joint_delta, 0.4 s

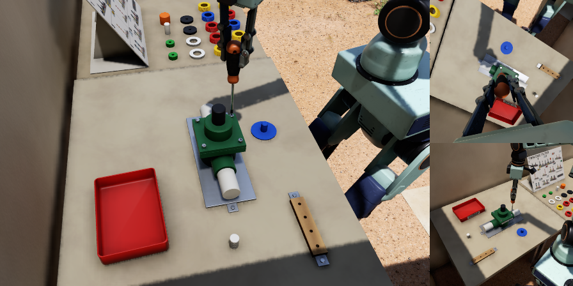R joints 58 8 52 111 -7 65 144, 421 -68 278, 1 0 -100, -54 84 0, 32. Torso joints 347. Base. Camera 726 516 717, -27 -62 -74, -92 40 1

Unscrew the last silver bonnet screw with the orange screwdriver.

R542520554511476487349492 B500500500
